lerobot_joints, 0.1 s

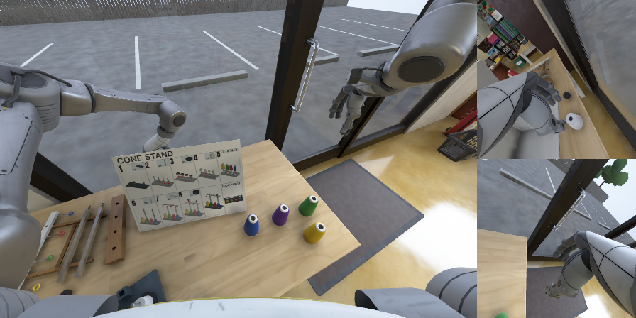R joints 108 92 -90 122 -100 71 -114, 523 -303 366, 0 -1 -100, 98 -17 0, 60, tips 12 12 134, 26 89 136, 7 89 135, -11 43 71. L joints 89 51 -109 75 -86 94 -23, 604 333 110, -1 1 -100, 48 -87 -1, 41, tips 14 -22 134, 26 -79 135, 7 -80 136, -11 -44 71. Torso joints 743. Base. Camera 135 -2 639, 67 -1 -74, -2 -100 0
{"right_j1.pos": 107.9, "right_j2.pos": 92.3, "right_j3.pos": -90.4, "right_j4.pos": 122.4, "right_j5.pos": -99.6, "right_j6.pos": 71.3, "right_j7.pos": -114.3, "right_grip.pos": 58, "right_thumb_x.pos": 12.3, "right_thumb_y.pos": 12.3, "right_thumb_z.pos": 134.1, "right_index_x.pos": 25.6, "right_index_y.pos": 89.1, "right_index_z.pos": 135.8, "right_middle_x.pos": 6.9, "right_middle_y.pos": 88.7, "right_middle_z.pos": 135.0, "right_ring_x.pos": -10.6, "right_ring_y.pos": 43.3, "right_ring_z.pos": 71.0, "left_j1.pos": 88.5, "left_j2.pos": 50.6, "left_j3.pos": -109.2, "left_j4.pos": 74.9, "left_j5.pos": -86.5, "left_j6.pos": 94.3, "left_j7.pos": -22.8, "left_grip.pos": 40, "left_thumb_x.pos": 13.9, "left_thumb_y.pos": -22.1, "left_thumb_z.pos": 134.1, "left_index_x.pos": 26.0, "left_index_y.pos": -79.4, "left_index_z.pos": 135.1, "left_middle_x.pos": 6.7, "left_middle_y.pos": -80.0, "left_middle_z.pos": 135.5, "left_ring_x.pos": -10.7, "left_ring_y.pos": -43.6, "left_ring_z.pos": 71.3, "t1.pos": 742.7, "forward.pos": 0.0, "left.pos": 0.0, "turn_left.pos": 0.0}

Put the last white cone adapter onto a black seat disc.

{"right_j1.pos": 107.9, "right_j2.pos": 92.3, "right_j3.pos": -90.4, "right_j4.pos": 122.5, "right_j5.pos": -99.6, "right_j6.pos": 71.3, "right_j7.pos": -114.3, "right_grip.pos": 58, "right_thumb_x.pos": 12.2, "right_thumb_y.pos": 12.9, "right_thumb_z.pos": 134.1, "right_index_x.pos": 25.6, "right_index_y.pos": 89.3, "right_index_z.pos": 135.8, "right_middle_x.pos": 6.8, "right_middle_y.pos": 88.8, "right_middle_z.pos": 135.0, "right_ring_x.pos": -10.7, "right_ring_y.pos": 43.3, "right_ring_z.pos": 71.1, "left_j1.pos": 86.0, "left_j2.pos": 49.0, "left_j3.pos": -109.4, "left_j4.pos": 73.4, "left_j5.pos": -87.6, "left_j6.pos": 91.9, "left_j7.pos": -22.3, "left_grip.pos": 40, "left_thumb_x.pos": 14.2, "left_thumb_y.pos": -22.3, "left_thumb_z.pos": 134.1, "left_index_x.pos": 26.0, "left_index_y.pos": -78.9, "left_index_z.pos": 135.1, "left_middle_x.pos": 6.6, "left_middle_y.pos": -80.0, "left_middle_z.pos": 135.5, "left_ring_x.pos": -10.7, "left_ring_y.pos": -43.4, "left_ring_z.pos": 71.1, "t1.pos": 742.8, "forward.pos": 0.1, "left.pos": 0.0, "turn_left.pos": 0.0}
